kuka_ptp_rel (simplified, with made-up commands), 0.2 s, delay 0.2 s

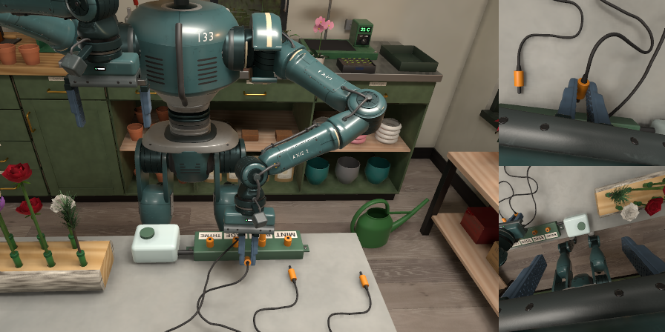R joints 126 31 -101 101 -59 92 -112, 405 -100 1229, 0 0 -100, 0 -100 0, 110. L joints 74 44 -102 111 51 -67 75, 453 159 898, 33 -2 -95, -6 -100 0, 14. Torso joints 483. Base. Camera 1048 100 1562, -82 7 -56, 6 100 4

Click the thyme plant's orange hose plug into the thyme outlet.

L: PTP_REL {A1 -1.50, A2 0.22, A3 -0.20, A4 6.81, A5 -11.23, A6 -5.22, A7 7.15}
L: GRIP(0.0)
